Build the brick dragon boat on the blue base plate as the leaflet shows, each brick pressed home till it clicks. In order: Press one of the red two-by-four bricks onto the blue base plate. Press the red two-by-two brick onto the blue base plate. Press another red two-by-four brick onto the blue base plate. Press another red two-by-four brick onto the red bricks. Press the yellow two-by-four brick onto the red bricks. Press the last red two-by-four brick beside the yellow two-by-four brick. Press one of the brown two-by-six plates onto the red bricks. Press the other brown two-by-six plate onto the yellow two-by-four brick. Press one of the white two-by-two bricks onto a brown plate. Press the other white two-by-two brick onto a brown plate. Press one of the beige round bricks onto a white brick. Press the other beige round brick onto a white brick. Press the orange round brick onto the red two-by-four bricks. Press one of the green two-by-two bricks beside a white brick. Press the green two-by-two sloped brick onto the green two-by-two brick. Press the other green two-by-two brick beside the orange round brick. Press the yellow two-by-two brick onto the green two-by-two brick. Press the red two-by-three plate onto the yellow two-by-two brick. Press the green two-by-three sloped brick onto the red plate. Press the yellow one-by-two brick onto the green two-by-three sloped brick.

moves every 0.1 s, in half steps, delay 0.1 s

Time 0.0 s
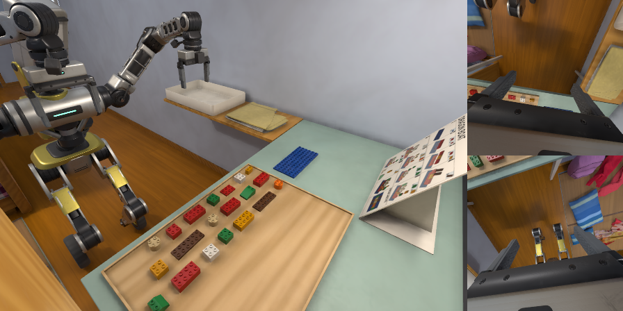C534 R397566384500600500434500425110e328530388 L462571479500600500566500575110e412537527

hold
B504500504
B514500515
B527501529
R504502499 L502502501 B540502543
B550502553
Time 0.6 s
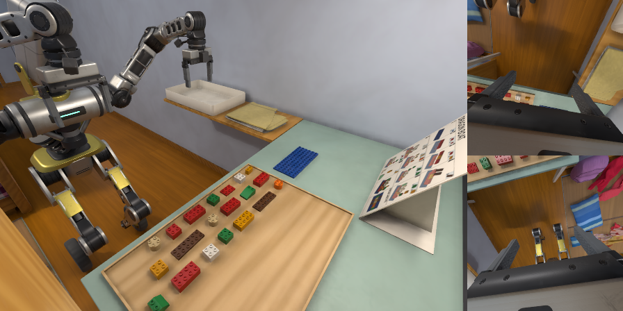C534 R408566384501600500439500421110e336530384 L467571483500600500561500579110e414537528

B556503561
R502502501 L502502501 B560503565
B560504565
B557504562
B551503556
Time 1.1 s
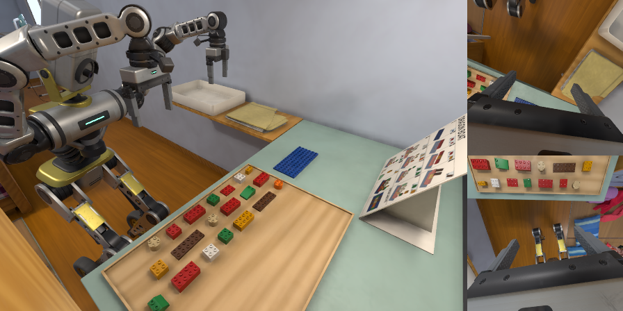C534 R452566389500600500459500409110e380530372 L485571499500600500541500591110e422537530

B543502547
L498498499 B532501534
R498498499 L498498499 B518500520
R496498499 L499498498 B506500506
B502500492
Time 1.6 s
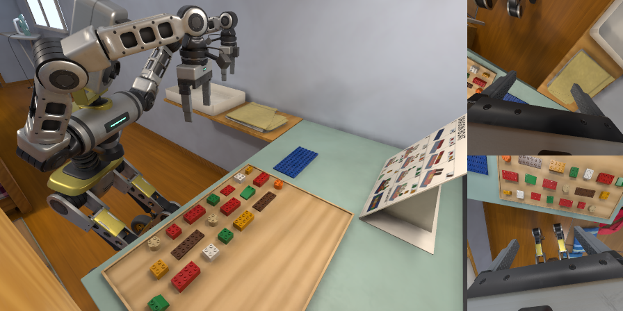C534 R476566397500600500472500404110e411530370 L494572510500600500528500596110e428537532

B506500479
B511500468
R501502496 L503500497 B516499457
B519499447
R501500496 L501500496 B522499439
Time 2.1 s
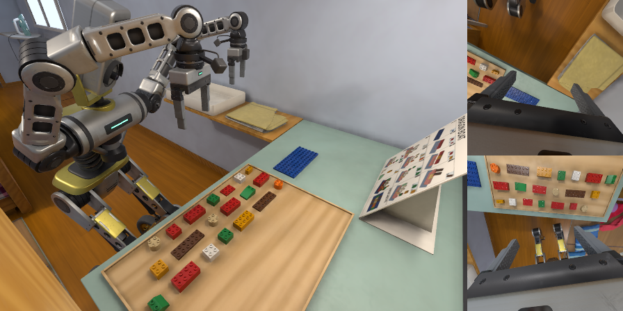C534 R475566383500600500461500408110e408530365 L506571494500600500539500592110e441537525

R501500498 B524499432
B525498428
B525498425
B526498425
L500500500 B525498427
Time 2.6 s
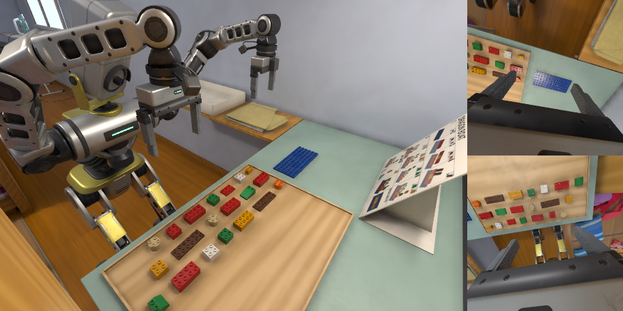C534 R468566352500600500438500422110e400530353 L528571449500600500562500578110e473537498

L501500498 B524499431
B521499437
B519499445
L499500502 B516499455
B512499465
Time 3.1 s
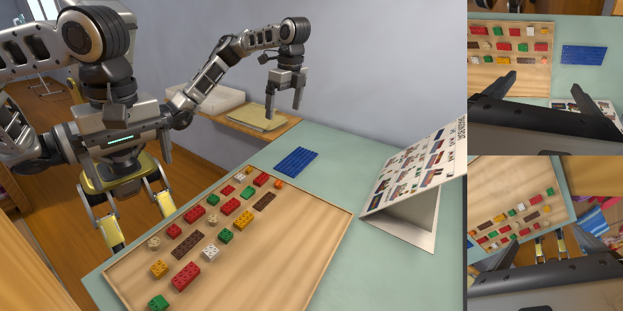C534 R456566326500600500421500439110e389530343 L537571406500600500579500561110e497537465

L501500504 B508500476
B503500489
R503500503 L501500504
hold
hold
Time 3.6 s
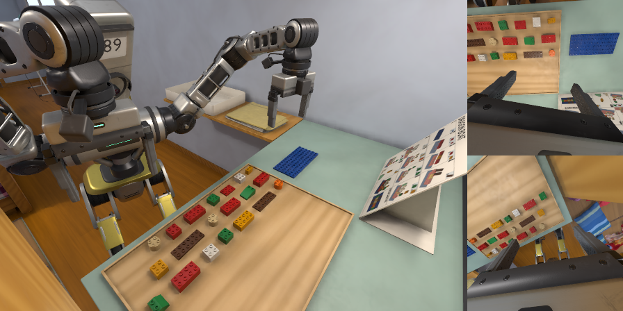C534 R452566321500600500417500444110e385530341 L538571396500600500583500556110e502537455

hold
hold
R489500517
R475500536e462488495
R464498552
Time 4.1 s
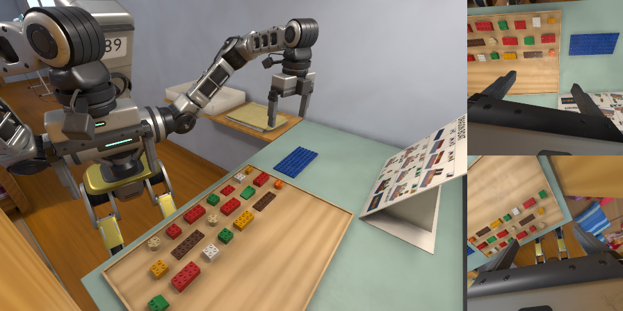C534 R450566323500600500417500444110e384529342 L538571396500600500583500556110e502537455

R457500562
R451498573
R448498578e440486505
R445500580e445496496
R446500578e450500493
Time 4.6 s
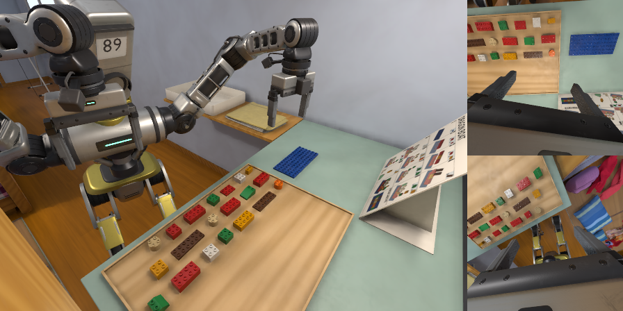C534 R437566342501600499417500444110e368524343 L538571396500600500583500556110e502537455

R452500569e463504491
R463500556e473502494
R479500529e486500498
R493498508e496500499
hold
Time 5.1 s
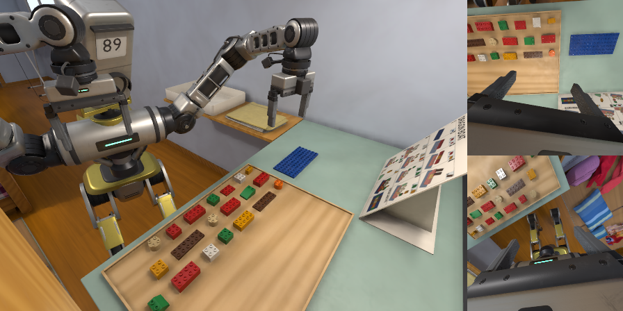C534 R428566356501600499417500444110e358524342 L538571396500600500583500556110e502537455

R500500500
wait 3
L501500502
L503500509
L507502519501500498500
L509502528e494502521
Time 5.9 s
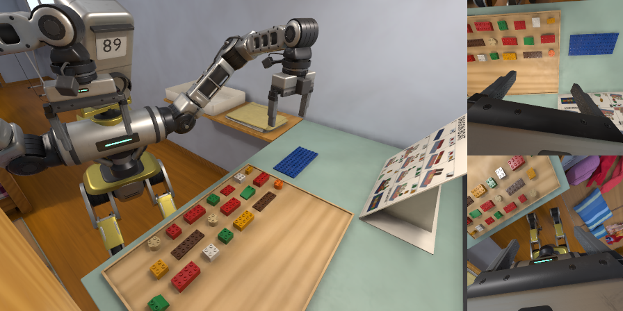C534 R428566356500600500417500444110e358524342 L538571397500600500583500556110e502537456

L512504537e492502527
L514506546501500498500e492508533
L514510552e492512539
L514514558e493514544
L512520564500502500500e492518548
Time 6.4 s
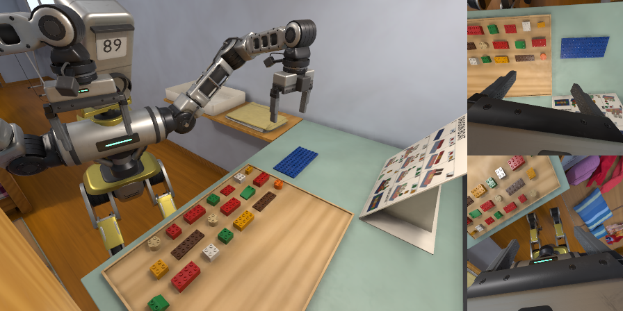C534 R428566356500600500417500444110e358525342 L542573408502600500583498556110e500539464

L512526566500504500500e492524550
L510532565501506502500e492528550
L506540564501508504500e493532550
L503548561499512504500e495540551
L499554554499514504500e496546549
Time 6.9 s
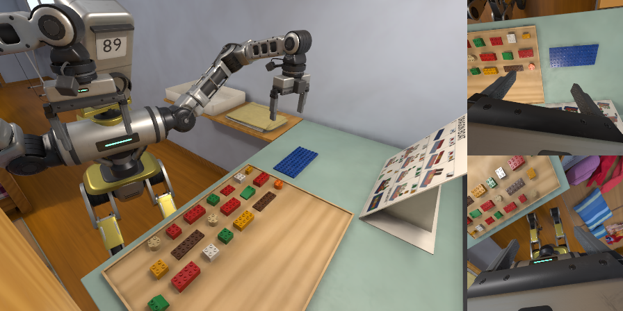C534 R428566356500600500417500444110e358524342 L544581426500600499585500552110e498546478

L495558544500516506500
L492562535500520508500
L487566523498524508500e505556533
L484568512496528507500e509560528
L483566501496532507500e511558518
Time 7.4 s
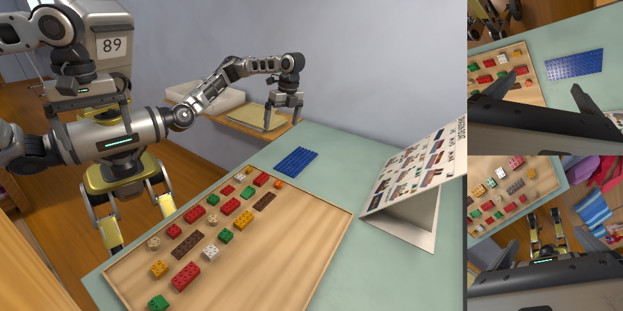C534 R428566356500600500417500444110e358524342 L543598437494600498593506536110e498561490

L481562492496534505500e514556510
L478558481497536503500e517558505
L477554472498538501500e520550497
L477548466498538501500e521546492
L477540464498538499500e519542491
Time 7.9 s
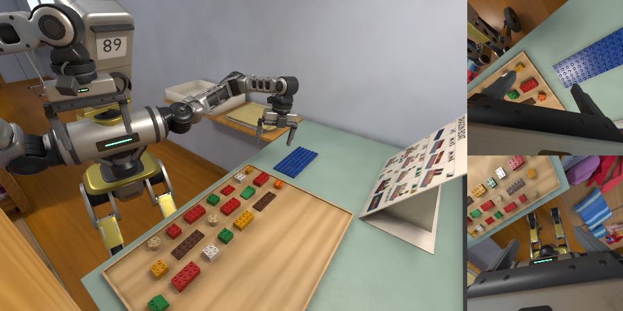C534 R428566356500600500417500444110e358524342 L537615434489599497599511503110e502576493

L478534462497540497500e521538485
L478528462497538497500e519530485
L478522462499536496500e520524483
L480516463500534494500e521520479
L483512466498532493500e520518481
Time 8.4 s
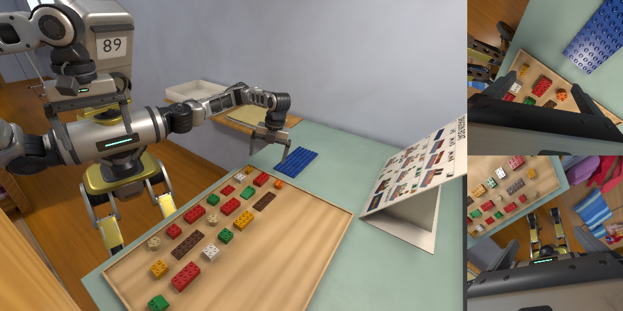C534 R428566356500600500417500444110e358524342 L531624424491600499594508467110e508586489

L484510470498530493500e515512484
L487506475500526494500e515506484
L487504480500522494500e513504485
L491502483500518494500e510504488
L492502485501514496500
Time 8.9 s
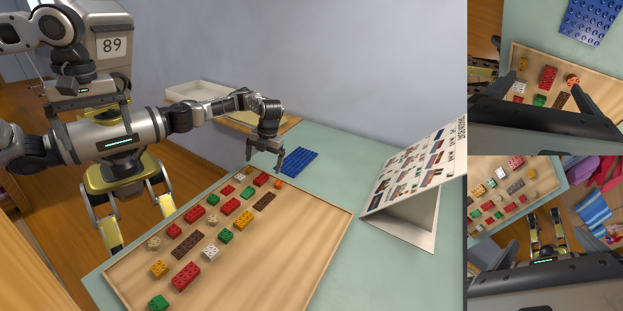C534 R428566356500600500417500444110e358524342 L527626416498600500582502443110e512589484

L495502490501510498500
hold
hold
L500500500
hold
L501504498500500500460
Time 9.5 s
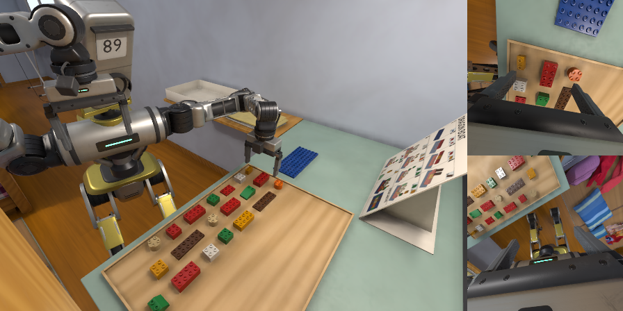C534 R428566356500600500417500444110e358525342 L526627414500600500577500436110e513589482

L504514493501500498460
L505522491501500498460
L505522491500500500472
L504516495
L501508496
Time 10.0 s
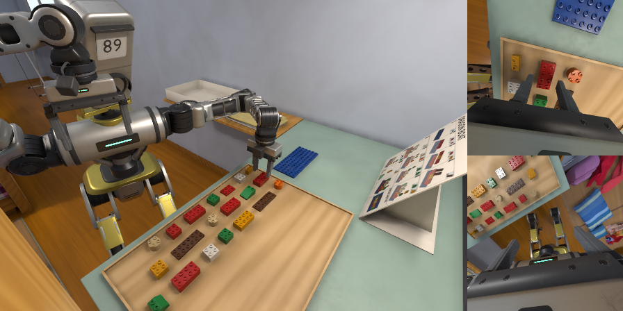C534 R428566356500600500417500444110e358525342 L527631412500600500577500436046e513589481

hold
L500500500
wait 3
L500516500500498500500
L499530502
L499532502
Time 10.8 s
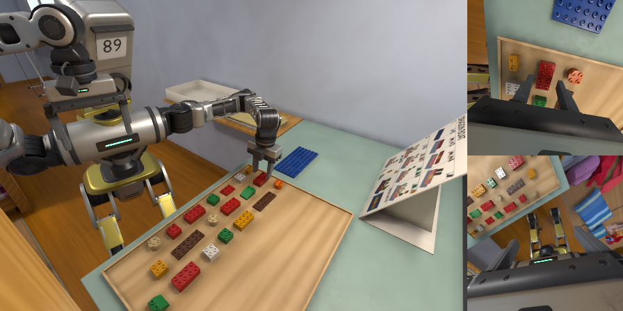C534 R428566356500600500417500444110e358525342 L527633411500600500578500437046e513589481

L500528500
L500516500
hold
hold
L502500501498500499460
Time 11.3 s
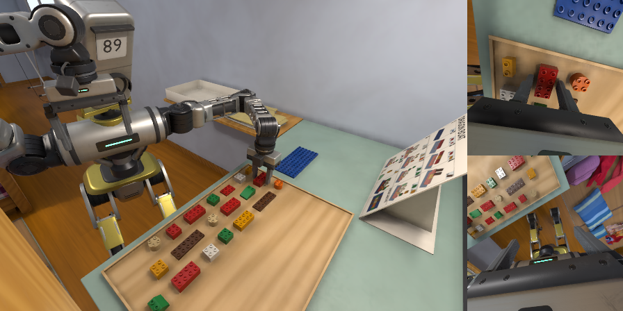C534 R428566356500600500417500444110e358525342 L527639412500600500578500437046e513589482

L502500501498500499460
L500500500500500500469
hold
hold
L500502500
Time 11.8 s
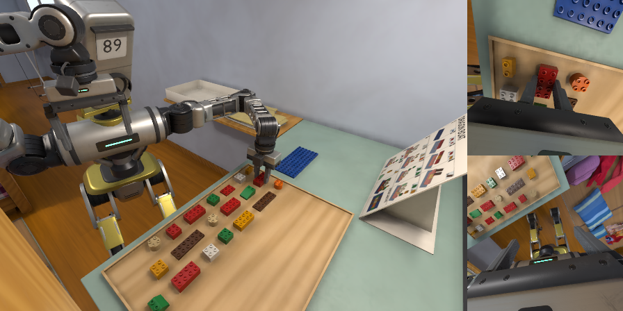C534 R428566356500600500417500444110e358525342 L527639412501600500578499437031e513589482

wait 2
L503482503
L512462510
L527454527
L546458543
L561470556e485504523
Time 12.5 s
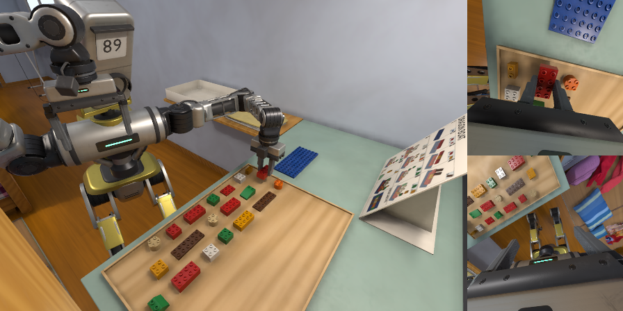C534 R428566356500600500417500444110e358525342 L531631416500600500578499437031e512589484

L569484564e485506523
L573492570e486504519
L575494570e490500514
L575496570501502498500e493500510
L573496570e499500502
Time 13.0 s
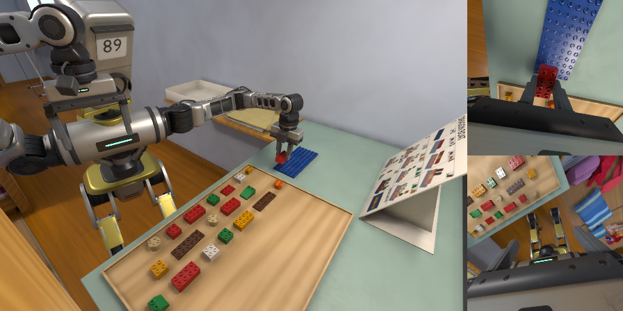C534 R428566356500600500417500444110e358525342 L551627434500600499578500437031e508590489

L573496570
L574496568
L568498560502502499500
L558502551
L546506541
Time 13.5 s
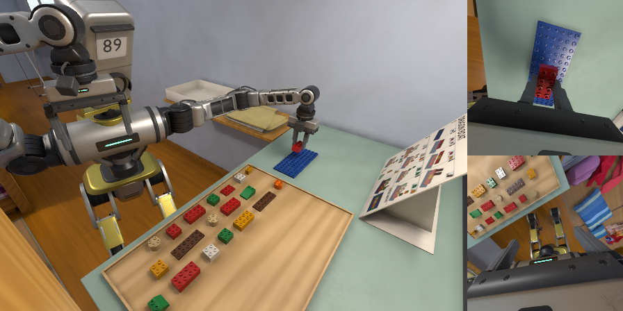C534 R428566356500600500417500444110e358525342 L570626452500600500577500436031e509589487

L533510529
L517512513
L506512502500500500500
hold
hold
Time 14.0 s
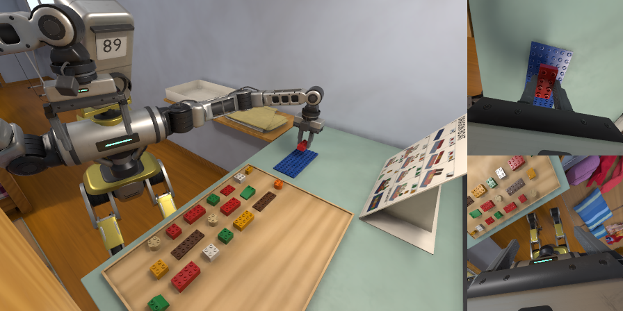C534 R428566356500600500417500444110e358525342 L576629458500600500577500436031e511589485

hold
L501520496500502500500
L502538494
L501538496
L501530498
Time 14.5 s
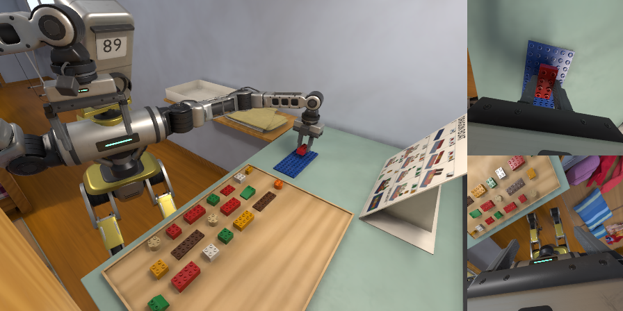C534 R428566356500600500417500444110e358525342 L576634457500600500576500435031e511589485

L500520500
L500512500
L500512500
L500516500
L500526500
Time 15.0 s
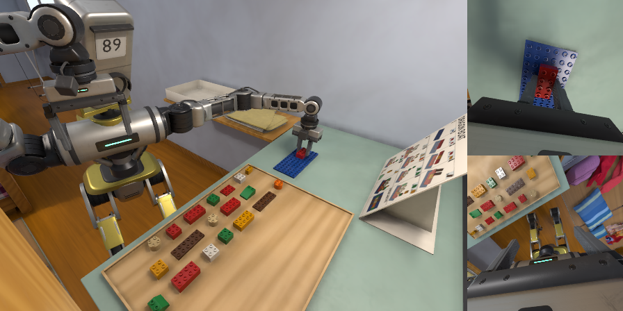C534 R427566356500600500417500444110e358524342 L576638457501600500576499435031e510589486

L500534500
L499536502
hold
hold
L500520500501502502500
L500504500
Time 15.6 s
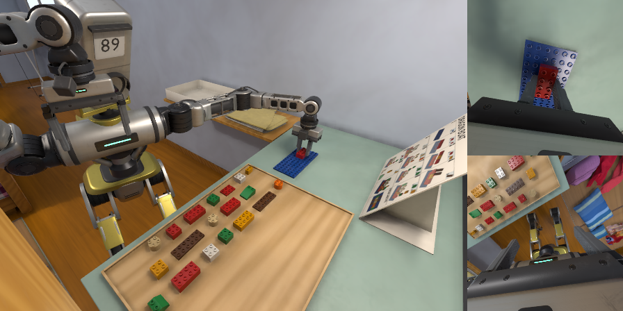C534 R427566356501600500417501444110e358524342 L576638457501600499576499435031e510589486

L500498500
L500494500
L499494502
hold
L499502502
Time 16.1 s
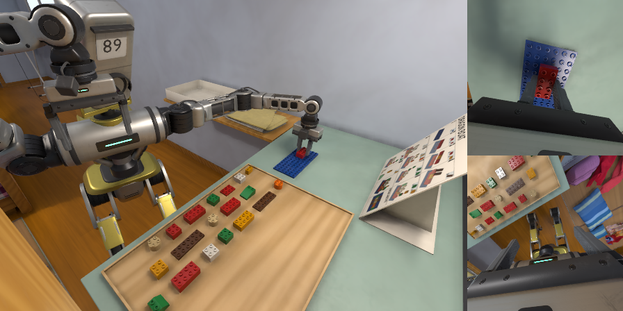C534 R428566356500600500417500444110e358525342 L576637457500600500576500435031e510589486

L500506500
L500512500
L500516500
L500522500
L499530502
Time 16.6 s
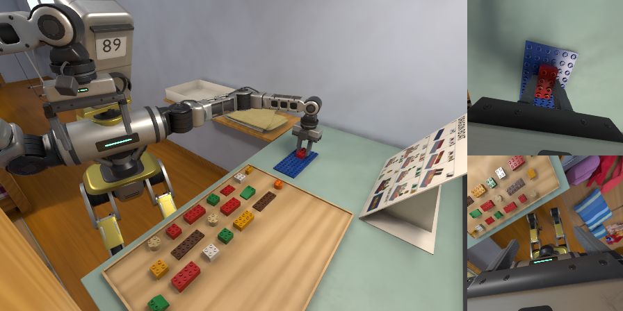C534 R427566356500600500417500444110e358524342 L576638457501600500576499435031e510589486

L499528502
hold
hold
L500512500
L500502500501500502516
L500500500
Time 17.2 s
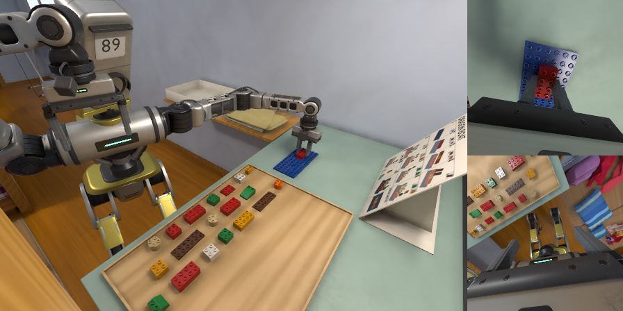C534 R427566356500600500417500444110e358525342 L576639457501600500576499435031e510589486

hold
hold
L500496500
L495478496
L488462490
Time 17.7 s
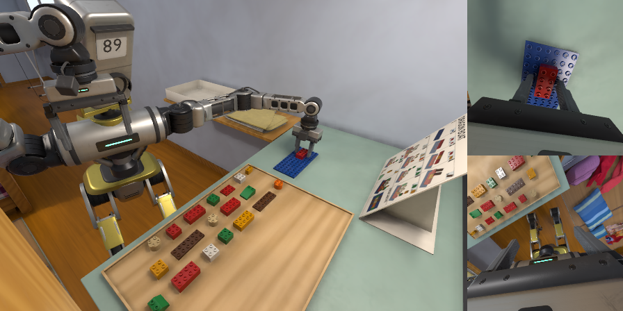C534 R428566356500600500417500444110e358525342 L576638457500600500576500435047e510589486

L470456474
L452462457e490506514
L435474443e489506516
L428488435e490502514
L422496431e495500509
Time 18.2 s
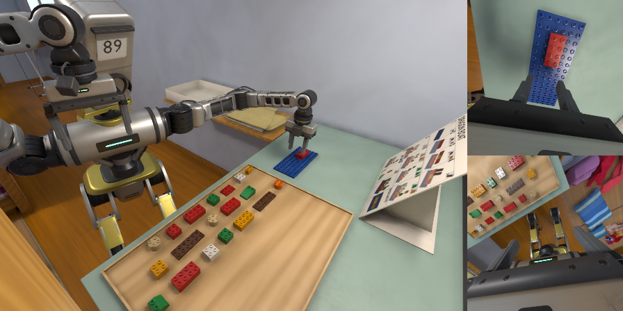C534 R428566356500600500417500444110e358525342 L564629446501600500576500435047e508589488

L423500429e497502503
L423500429e503502497
L422500431e506500493
L421500429e513500485
L421500429498498501500
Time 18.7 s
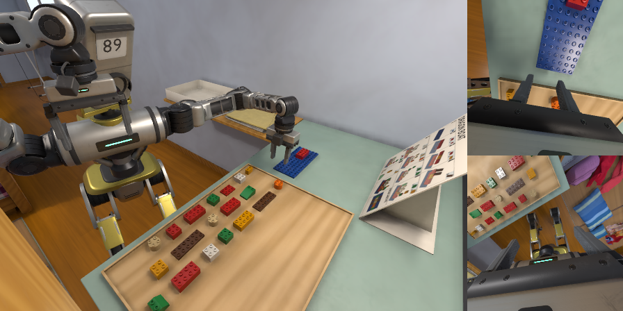C534 R428566356500600500417500444110e358525342 L543628427501600500576500435047e508590489

L423500429
L423500429
L423500429
L422498431
L422498431
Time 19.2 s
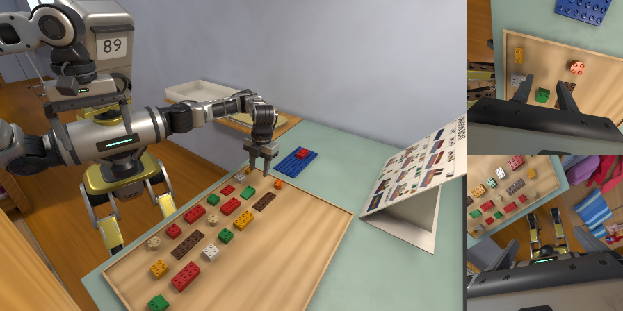C534 R428566356500600500417500444110e358525342 L521628408501600500577499436047e515589479

L422500431e533494424
L422500431e531488415
L424498432500498500500
L424500432
L423500429
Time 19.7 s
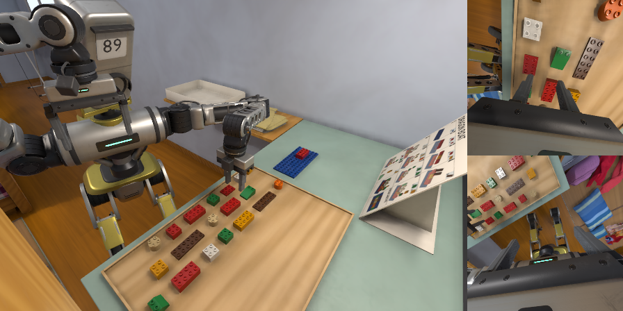C534 R428566356500600500417500444110e358525342 L500627388501600500577499436047e524587457

L423498429499500502500
L424498432
L424500432e490486395
L424500432e479486394
L424498432e469486395
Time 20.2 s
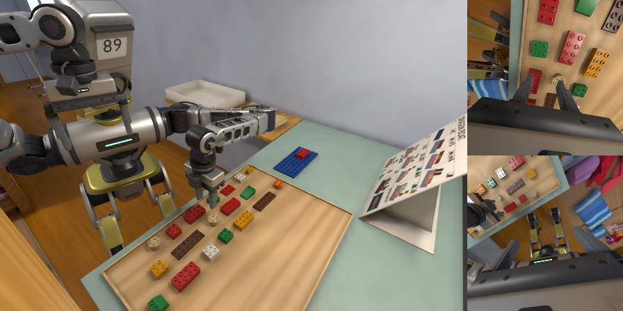C534 R428566356500600500417500444110e358525342 L478627369501600500577500436047e525584426

L424502434
L434506441498498501500
L446510451
L462518466
L477522479500500500500
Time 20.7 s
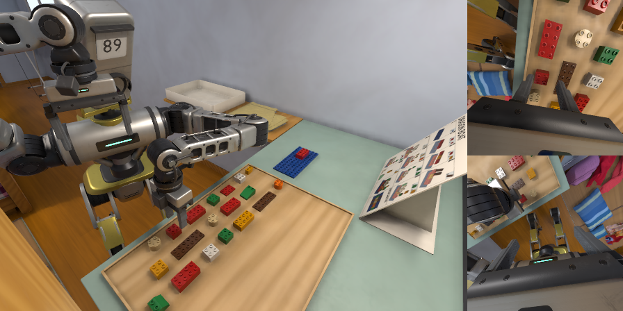C534 R428566356500600500417500444110e358525342 L460629353500600500578500437047e515583401

L490514491
L497504497
hold
hold
L502508507500498500500
L501516511500496500500
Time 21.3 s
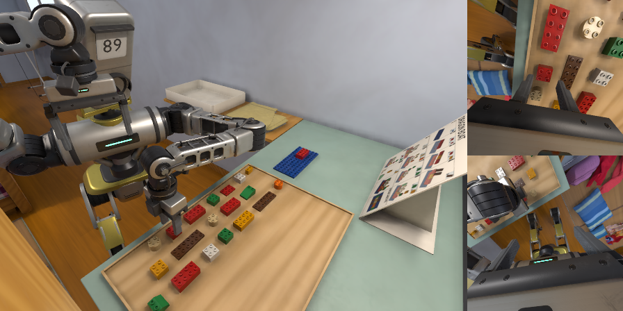C534 R428566356500600500417500444110e358525342 L458631351500600500578500437047e513584398

L502520509
L501520504
L500522500
L500522500
L500516500
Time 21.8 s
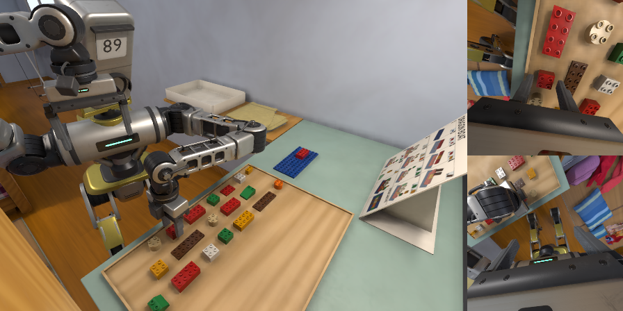C534 R428566356500600500417500444110e358525342 L458637353500600500579500438047e514587399

hold
hold
L500498500500500500460
L500498500500500500460
L500500500500500500468
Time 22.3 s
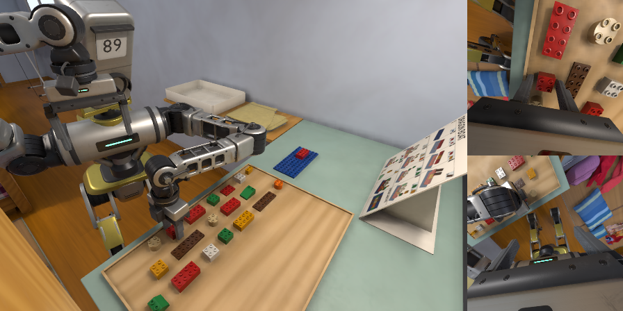C534 R428566356500600500417500444110e358525342 L458639353500600500579500438032e514588399

hold
hold
L500502500
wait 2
L505482504
L514460510
L531452528
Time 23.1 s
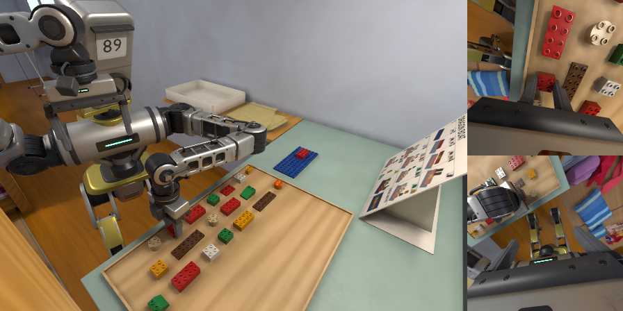C534 R428566356500600500417500444110e358525342 L459636354500600500579500438031e514587399

L551460544e533476564
L568474558
L578486567
L581494572
L581498572
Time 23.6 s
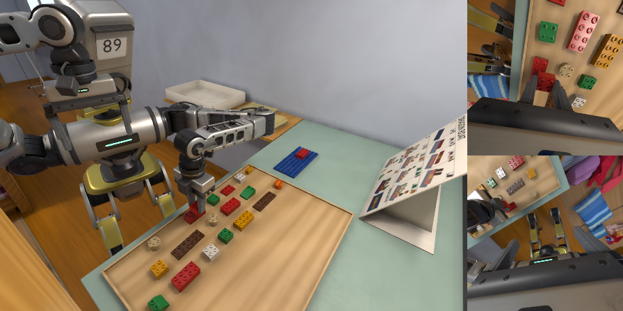C534 R428566356500600500417500444110e358525342 L476628368500600499579500438031e523584419

L581498570
L581498570500502500500
L581498570
L583498573
L583498571502500499500
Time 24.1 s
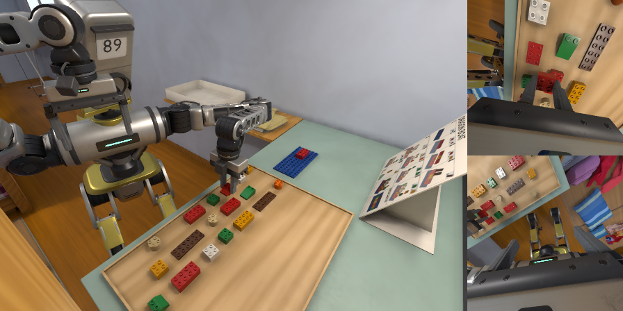C534 R428566356500600500417500444110e358525342 L499627388499600499578500438031e525587451

L581498570502502499500
L581498570
L581498570
L581498570
L581498570501502498500
